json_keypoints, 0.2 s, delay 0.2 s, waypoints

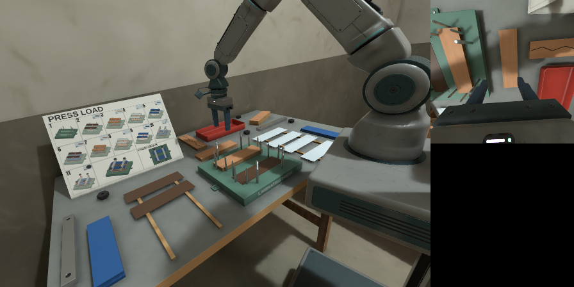R 577 25 125, -1 0 -100, 98 -21 -1, 66. Base. Camera 61 612 404, 63 -65 -42, -75 -66 -10
{"arm": {"points": [577.9, 24.9, 245.0, 534.7, 34.3, 125.4, 619.0, 16.3, 124.6]}, "base": [0.0, 0.0, 0.000]}

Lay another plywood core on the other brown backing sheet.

{"arm": {"points": [602.0, 18.1, 184.4, 559.0, 27.6, 64.8, 643.0, 8.4, 64.1]}, "base": [0.7, 0.0, 0.001]}
